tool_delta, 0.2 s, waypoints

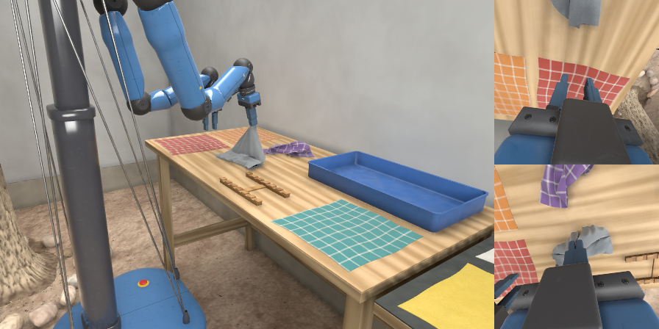R 29 316 1461, 20 97 14, 55 1 -83, 2. L -159 367 1579, -1 100 0, -84 -1 -54, 32. Base. Camera 478, 0 32 95, 100 -1 0

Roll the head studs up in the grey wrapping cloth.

R500500497500500500498 L500500500 B500500500
